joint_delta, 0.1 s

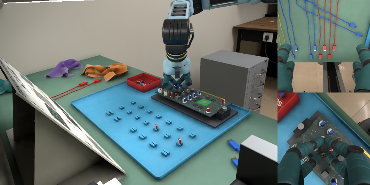R joints 80 63 -91 103 -100 106 84, 401 -361 63, -29 -30 -91, -73 69 0, 0, tips 19 -6 131, 19 7 131, -19 10 131, -19 -11 131. L joints 96 27 -72 87 -86 111 -29, 489 103 266, 0 0 -100, 0 -100 0, 112, tips 19 66 131, 19 -66 131, -19 -66 131, -19 66 131. Torso joints 655. Base. Camera 890 139 381, -50 -75 -43, -81 58 -9

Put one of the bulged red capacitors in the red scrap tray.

R511505508506509516499500t500501499i500498499m500496499r500504499 B500500500
